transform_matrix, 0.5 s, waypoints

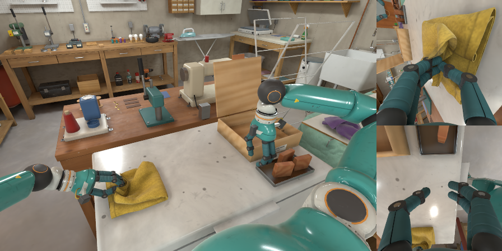R 367 -287 976, 0 0 -100, -100 1 0, 35, tips 0 -27 145, 12 25 146, -12 25 147. L 509 154 894, 0 -84 -55, -1 55 -84, 0, tips 0 6 145, 12 -3 146, -12 -4 147. Base. Camera -8 133 1424, 77 -35 -53, -41 -91 0
right matrix: -0.009 -1.000 -0.003 0.367 -1.000 0.009 0.002 -0.287 -0.002 0.003 -1.000 0.976; gripper: 0.035; thumb: 0.000 -0.027 0.145; index: 0.012 0.025 0.146; middle: -0.012 0.025 0.147
left matrix: -1.000 -0.011 0.005 0.509 -0.010 0.550 -0.835 0.154 0.006 -0.835 -0.550 0.894; gripper: 0.000; thumb: 0.000 0.006 0.145; index: 0.012 -0.003 0.146; middle: -0.012 -0.004 0.147
base: 0.000 0.000 0.000

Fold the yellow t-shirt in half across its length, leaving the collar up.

right middle: -0.012 0.026 0.146
left matrix: -1.000 -0.010 0.006 0.509 -0.011 0.621 -0.784 0.161 0.004 -0.784 -0.621 0.888; thumb: 0.000 -0.015 0.133; index: 0.012 0.012 0.137; middle: -0.012 0.014 0.137
